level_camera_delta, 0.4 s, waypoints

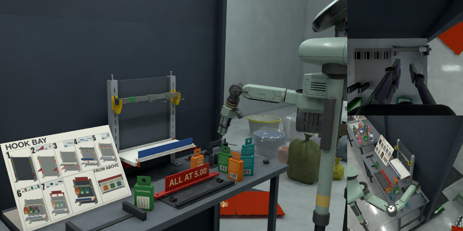R 275 445 1837, -21 95 22, 73 0 68, 22. Base. Camera 575, 0 19 98, 100 0 0

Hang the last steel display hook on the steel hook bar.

R543547544500500500500
